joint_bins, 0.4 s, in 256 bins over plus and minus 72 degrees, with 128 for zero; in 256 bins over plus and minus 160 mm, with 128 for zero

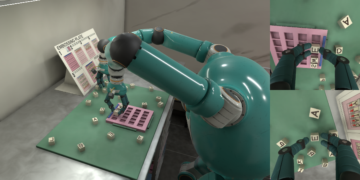R joints 116 41 -92 63 106 -81 67, 620 -104 49, 0 0 -100, 92 -38 0, 31, tips 0 -25 145, 12 23 147, -12 23 147. L joints 140 48 -119 104 -61 59 68, 469 82 58, -2 2 -100, 100 3 -2, 19, tips 0 19 145, 12 -17 147, -12 -17 146. Torso joints 418. Base. Camera 160 813 635, 25 -82 -51, -94 -33 6

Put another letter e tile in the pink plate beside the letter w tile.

127 127 128 127 127 129 128 64 128 128 128 128 128 128 128 128 128 126 127 127 128 126 126 129 9 128 128 128 128 128 128 128 128 128 128 128 128 128
